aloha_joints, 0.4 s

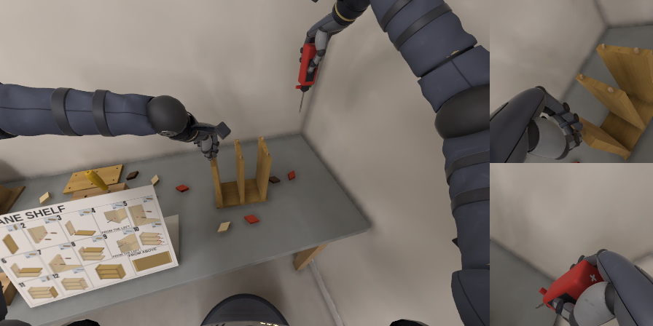R joints 100 28 -65 59 72 -85 15, 702 -198 483, 0 0 -100, 97 25 0, 34, tips 25 29 122, 23 79 125, 4 78 125, -12 65 120, -27 73 109. L joints 113 42 -111 120 67 -61 71, 513 103 296, 0 1 -100, -96 26 0, 0, tips 15 -39 124, 24 -53 126, 7 -52 125, -10 -40 64, -22 -39 57. Torso joints 779. Base. Head 0 47. Camera 131 0 670, 68 0 -73, 0 -100 0
[1.974, 0.726, -1.934, 2.091, 1.165, -1.072, 1.246, 0.00, 0.015, -0.039, 0.124, 0.024, -0.053, 0.126, 0.007, -0.052, 0.125, -0.010, -0.040, 0.064, -0.022, -0.039, 0.057, 1.751, 0.482, -1.126, 1.033, 1.254, -1.480, 0.260, 0.36, 0.025, 0.029, 0.122, 0.023, 0.079, 0.125, 0.004, 0.078, 0.125, -0.012, 0.065, 0.120, -0.027, 0.073, 0.109, 0.779, 0.000, 0.000, 0.000, 0.000, 0.821]

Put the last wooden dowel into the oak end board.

[1.967, 0.722, -1.935, 2.088, 1.156, -1.071, 1.251, 0.00, 0.015, -0.040, 0.124, 0.024, -0.051, 0.125, 0.006, -0.051, 0.125, -0.010, -0.040, 0.064, -0.022, -0.039, 0.057, 1.753, 0.481, -1.126, 1.031, 1.254, -1.480, 0.259, 0.20, 0.026, 0.075, 0.094, 0.020, 0.042, 0.114, 0.005, 0.066, 0.122, -0.012, 0.065, 0.120, -0.027, 0.073, 0.109, 0.779, 0.000, 0.000, 0.000, -0.001, 0.821]
